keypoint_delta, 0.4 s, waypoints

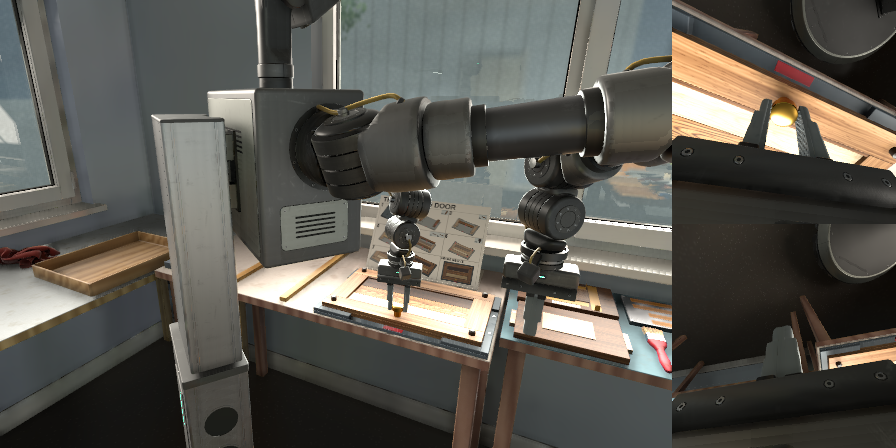R 343 382 615, 0 100 0, -90 0 44, 0. L 168 529 954, 0 100 -1, -97 0 26, 29. Base. Camera 593, 0 30 95, 100 0 0

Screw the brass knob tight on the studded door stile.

R499500500505499498497499502 L498499500525501520483500481 B500500500
